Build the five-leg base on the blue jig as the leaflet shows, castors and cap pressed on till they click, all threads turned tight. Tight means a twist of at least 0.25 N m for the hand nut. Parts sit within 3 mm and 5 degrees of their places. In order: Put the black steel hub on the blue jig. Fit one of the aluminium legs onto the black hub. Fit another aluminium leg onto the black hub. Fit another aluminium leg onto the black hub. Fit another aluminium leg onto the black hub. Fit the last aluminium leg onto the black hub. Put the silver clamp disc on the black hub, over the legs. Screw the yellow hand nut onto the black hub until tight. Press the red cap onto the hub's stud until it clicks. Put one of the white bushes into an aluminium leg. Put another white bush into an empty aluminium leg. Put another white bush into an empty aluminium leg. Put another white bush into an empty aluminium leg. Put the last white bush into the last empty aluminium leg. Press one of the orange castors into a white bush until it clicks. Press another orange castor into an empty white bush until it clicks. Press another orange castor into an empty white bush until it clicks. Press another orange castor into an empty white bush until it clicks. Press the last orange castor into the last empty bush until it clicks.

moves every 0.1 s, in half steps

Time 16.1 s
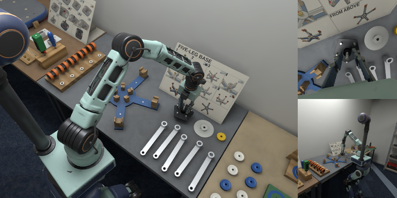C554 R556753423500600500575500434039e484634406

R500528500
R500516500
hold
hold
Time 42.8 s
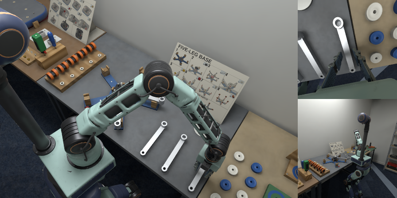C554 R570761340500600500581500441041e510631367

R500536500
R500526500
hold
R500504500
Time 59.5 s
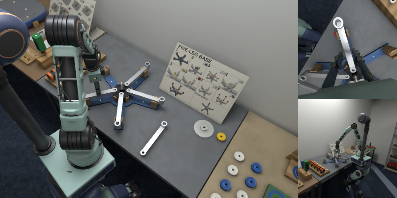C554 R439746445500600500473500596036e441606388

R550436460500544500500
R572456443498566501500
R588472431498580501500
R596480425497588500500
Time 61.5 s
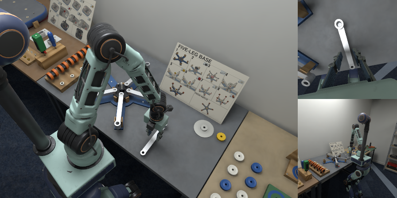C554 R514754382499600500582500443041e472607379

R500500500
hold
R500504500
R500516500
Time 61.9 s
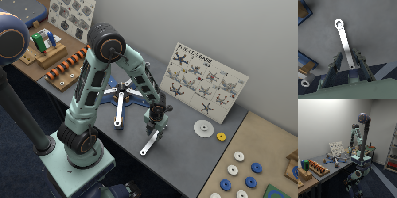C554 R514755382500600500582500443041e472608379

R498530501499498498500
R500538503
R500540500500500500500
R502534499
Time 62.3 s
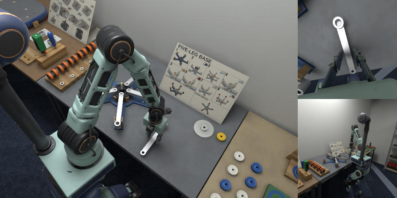C554 R514762383500600499582499443041e479612382

R500526500
hold
hold
R500500500
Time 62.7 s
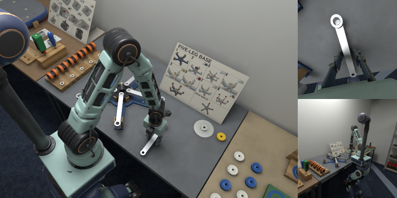C554 R514766383500600500582500443041e482614382

R500500500500500500460
R500500500500500500460
R500500500500500500460
hold
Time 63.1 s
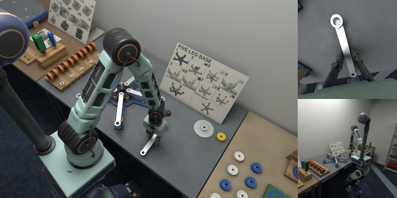C554 R514766382500600500582500443024e482614382

hold
hold
hold
hold
R500480503
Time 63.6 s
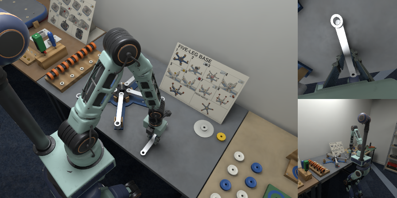C554 R514766382500600500582500443023e482614382

R494460509500496500500
R481440527500490500500
R466426551500482500500
R455418570500476500500
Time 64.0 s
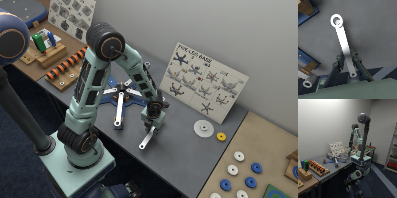C554 R511754389500600500586500450023e468607380

R448420577500472500500
R445430582500470500500
R441440590501468502500
R437450596501468502500
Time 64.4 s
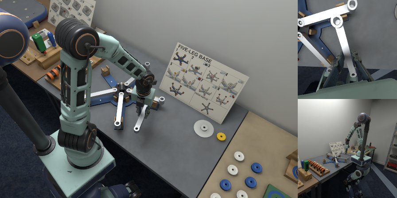C554 R500739404501600499595499467023e453601374

R435458600501466502500e467498503
R433462601501464502500
R432464599503464500500
R433468601503464500500
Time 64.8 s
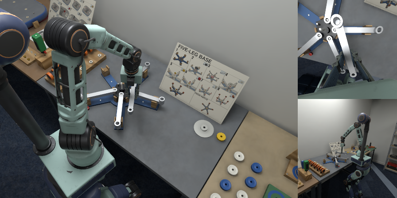C554 R485729429501600499600499497023e446601376

R432474602501464502500
R432486605501464502500
R433494604503464500500
R432500602503464500500
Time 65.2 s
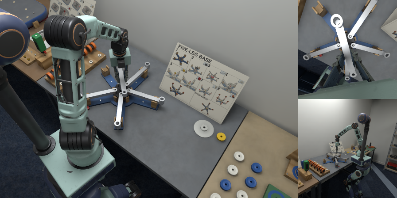C554 R470726452501600499597500524023e443605386

R430506603503464500500e477536563
R430516603501464502500e476544568
R435530597501466502500e483550571
R451554575504474502500e488550564
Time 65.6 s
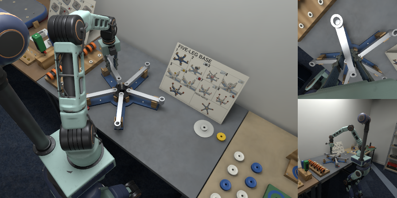C554 R456730475500600498587500549023e438615402

R469572551504482502500
R485564527503490500500
R497540510
R500518500
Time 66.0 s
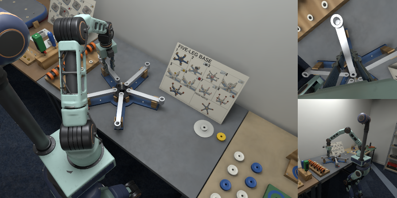C554 R451743482500600499582500557023e437623411

hold
hold
hold
hold
R503504498
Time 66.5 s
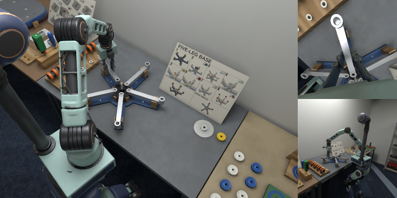C554 R451743482500600500582500557023e437623411

R505512496
R503516498
R501514502
R500514500
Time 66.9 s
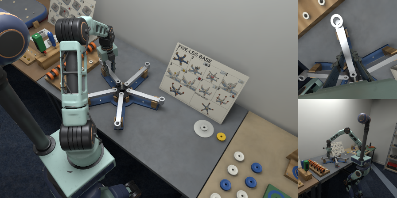C554 R452747482500600500582500557023e438625412

R500516500
R500518500
R500516500
R500512500
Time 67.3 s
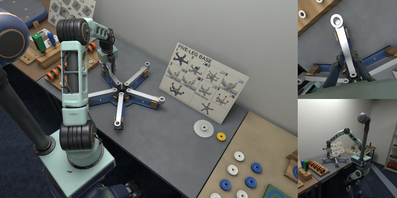C554 R452751482500600500582500557023e438626414

R500510500
R500506500
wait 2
R500498500
hold
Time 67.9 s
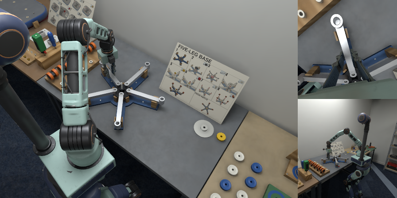C554 R452752482500600500582500557023e438627414

hold
hold
R500500500500500500513
hold
hold
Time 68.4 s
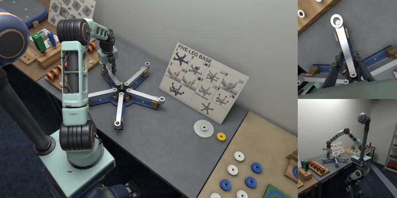C554 R452752482500600500582500557035e438627414

hold
hold
hold
R502482499
R509462496500498500517
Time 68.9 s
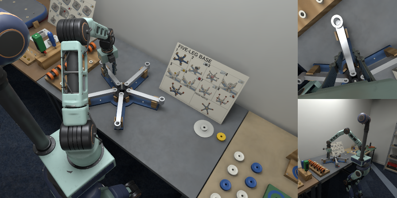C554 R452750482500600500582500557036e438626413

R535444481
R562432466500502500500
R580428454
R588434448
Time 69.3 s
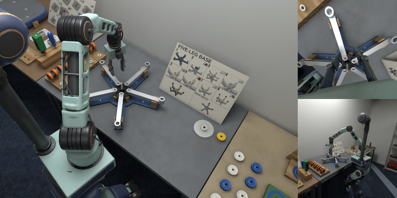C554 R463736475500600501582500557053e443617404

R596448445
R600462444
R604486441500502500500e533484475
R607506439e535494483
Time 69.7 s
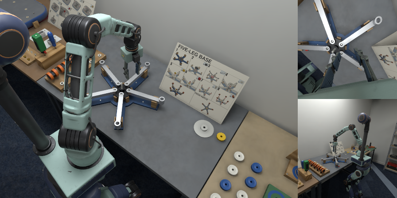C554 R485728462500600501583500556053e451611395

R608516440
R610518439
R608518438499502498500
R607516439
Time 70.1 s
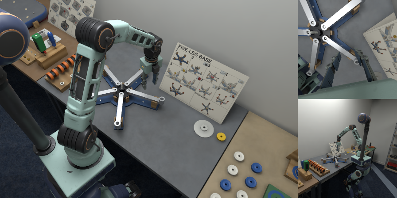C554 R512732446500600501583500555053e462611393

R610516439
R610518439500502500500
R610520439e554522502
R607524439
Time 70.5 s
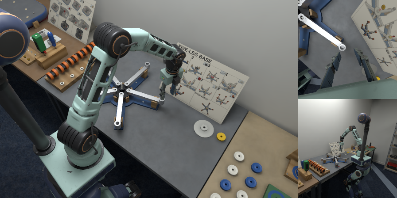C554 R535736432499600501584501555053e474615392

R604528441500502497500
R605532440
R605534443
R605536443499502498500
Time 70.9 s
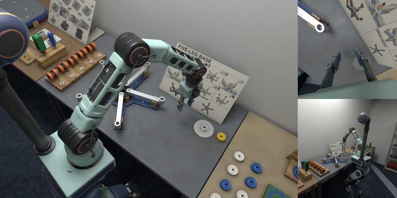C554 R555743420499600501584500554053e489623390

R605538440
R605538440
R598536443
R585534453500502497500e555556483
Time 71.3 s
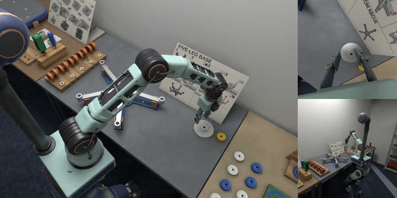C554 R577751407499600500584501554053e505636386

R553534470e535542493
R522532489e517524499
R504518499e504508502
R501506502502500499500e500502503
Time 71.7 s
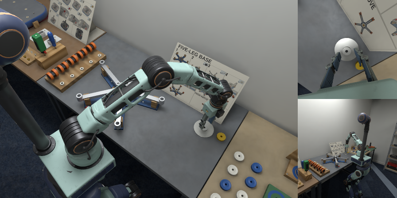C554 R584757403500600500585500553053e511643385

hold
hold
R498510497499500498500
R495522494
